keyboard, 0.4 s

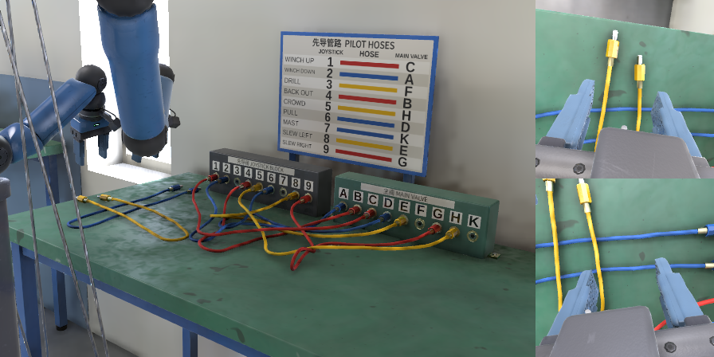R -329 354 1611, -22 97 13, 51 0 86, 60. L -469 353 1574, -13 95 29, 67 -14 73, 60. Base. Camera 495, 1 25 97, 100 -2 0

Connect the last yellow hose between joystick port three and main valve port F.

L> a4 f12 w4 k1 x26
